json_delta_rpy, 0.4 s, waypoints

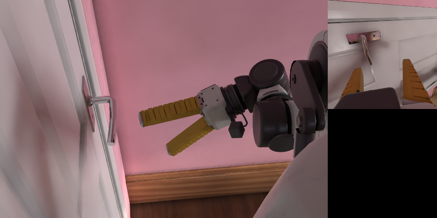R 468 -149 997, 55 74 -39, -24 -31 -92, 111. Camera 102 225 1751, 41 -46 -78, -76 -64 -2

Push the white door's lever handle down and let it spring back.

{"arm": {"position": {"x": 34.1, "y": 33.2, "z": -7.7}}}
